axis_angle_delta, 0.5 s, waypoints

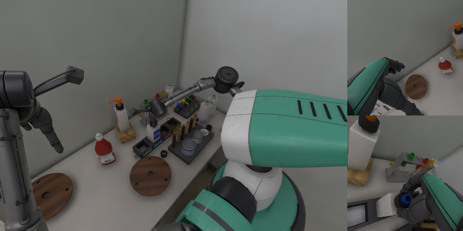R 539 -45 182, 0 -1 -100, 79 -62 1, 31, tips 14 24 124, 24 70 126, 6 70 126, -10 42 56, -22 42 51. L 482 352 472, 0 -1 -100, -100 0 0, 96, tips 15 12 123, 21 -106 124, 4 -106 125, -13 -107 122, -28 -104 102. Base. Camera 97 348 800, 45 -57 -69, -74 -67 7

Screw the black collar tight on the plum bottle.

right position: 0.0 0.1 0.0; rotation: 0.00 0.00 -1.00 11.5; gripper: 1.5; thumb: 0.8 4.5 -2.1; index: -0.3 -2.5 -0.9; middle: -0.1 -2.4 -1.1; ring: 0.0 0.1 0.0; little: 0.0 0.0 0.0
base: 0.0 0.0 0.0
